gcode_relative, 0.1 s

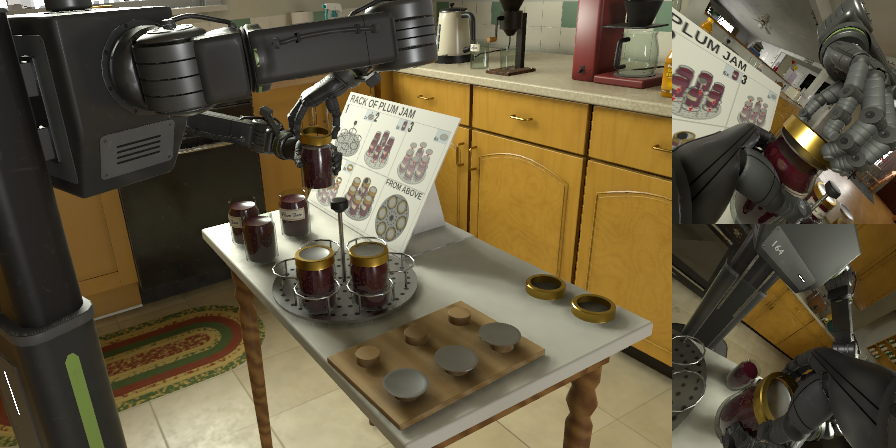R 463 -63 252, 0 18 -98, -77 63 11, 60, tips 13 4 105, 17 76 106, 3 77 105, -10 73 102, -23 72 92. L 462 -64 195, -63 -75 -18, -77 64 -1, 57, tips 13 -2 105, 17 -72 105, 3 -73 106, -11 -74 103, -24 -75 92. Base. Camera -354 -848 532, 68 62 -39, 65 -75 -7

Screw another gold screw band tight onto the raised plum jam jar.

T1 G91 G1 X0.0 Y0.3 Z-1.0 A-2.7 B0.2 C0.0 S45.0
T2 G91 G1 X0.0 Y0.0 Z0.0 A0.0 B0.0 C0.0 S42.1
